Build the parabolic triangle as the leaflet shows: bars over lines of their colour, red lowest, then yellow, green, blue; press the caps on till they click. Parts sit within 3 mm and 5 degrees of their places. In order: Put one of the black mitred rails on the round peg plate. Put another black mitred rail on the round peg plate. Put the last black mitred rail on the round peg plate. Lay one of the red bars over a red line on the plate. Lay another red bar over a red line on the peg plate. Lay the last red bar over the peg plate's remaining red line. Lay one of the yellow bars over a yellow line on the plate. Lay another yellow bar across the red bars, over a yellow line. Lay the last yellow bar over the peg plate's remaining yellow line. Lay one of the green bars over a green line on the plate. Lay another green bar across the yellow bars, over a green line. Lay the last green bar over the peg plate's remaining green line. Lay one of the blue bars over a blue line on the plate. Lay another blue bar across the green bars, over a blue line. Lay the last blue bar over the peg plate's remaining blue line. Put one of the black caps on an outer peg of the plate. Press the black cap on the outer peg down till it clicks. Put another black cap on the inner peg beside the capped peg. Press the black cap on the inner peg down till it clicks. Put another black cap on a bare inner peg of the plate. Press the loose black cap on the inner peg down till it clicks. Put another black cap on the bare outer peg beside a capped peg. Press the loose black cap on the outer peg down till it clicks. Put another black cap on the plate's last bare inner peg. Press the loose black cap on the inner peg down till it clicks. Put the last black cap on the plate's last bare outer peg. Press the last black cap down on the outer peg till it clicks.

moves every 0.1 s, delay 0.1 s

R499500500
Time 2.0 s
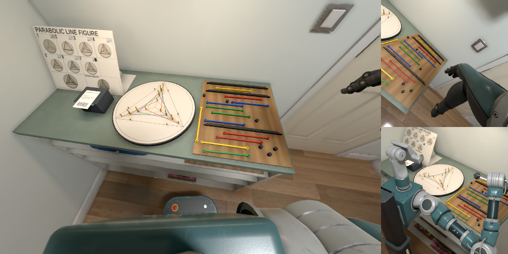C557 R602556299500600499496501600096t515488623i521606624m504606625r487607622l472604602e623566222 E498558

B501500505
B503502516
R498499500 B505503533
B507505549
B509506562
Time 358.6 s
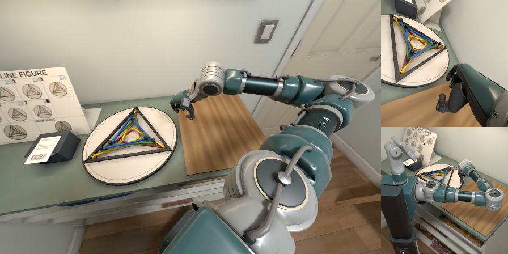C551 R492598344500600499418501558024t516520606i516574608m506543574r490541566l479539559e593553315 E455551

done
